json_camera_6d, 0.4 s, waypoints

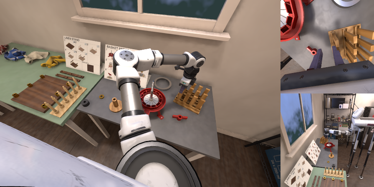R 279 -25 694, 1 64 77, 60 -62 51, 30. Base. Camera 692, 0 -64 -77
{"arm": {"position": [0.279, -0.025, 0.694], "rotation": [-0.803, -0.457, 0.383, 0.597, -0.622, 0.508], "gripper": 0.030}, "base": [0.000, 0.000, 0.000]}

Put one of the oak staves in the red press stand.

{"arm": {"position": [0.279, -0.025, 0.693], "rotation": [-0.803, -0.457, 0.383, 0.597, -0.622, 0.507], "gripper": 0.030}, "base": [0.037, -0.007, 0.000]}
